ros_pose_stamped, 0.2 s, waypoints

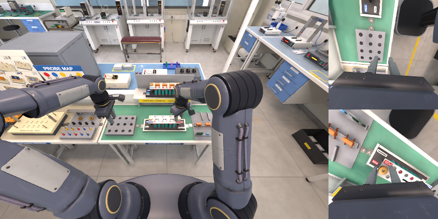R 486 -90 95, -1 0 -100, -60 80 0, 34. L 418 273 186, 0 0 -100, -100 0 0, 30. Base. Head 0 50. Camera 50 1 698, 64 0 -77, 0 -100 0
right_pose: {position: {x: 0.4860, y: -0.0904, z: 0.0953}, orientation: {x: 0.316, y: -0.949, z: 0.001, w: 0.003}}
right_gripper: {position: 0.0340}
left_pose: {position: {x: 0.4176, y: 0.2730, z: 0.1862}, orientation: {x: 0.707, y: -0.708, z: 0.001, w: 0.001}}
left_gripper: {position: 0.0298}
base: {forward: 0.0000, left: 0.0000, turn_left: 0.000}
head: {pan: -0.001, tilt: 0.871}

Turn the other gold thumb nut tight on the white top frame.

right_pose: {position: {x: 0.4860, y: -0.0909, z: 0.0957}, orientation: {x: 0.550, y: -0.835, z: -0.003, w: 0.002}}
left_pose: {position: {x: 0.4177, y: 0.2728, z: 0.1864}, orientation: {x: 0.707, y: -0.708, z: 0.001, w: 0.001}}
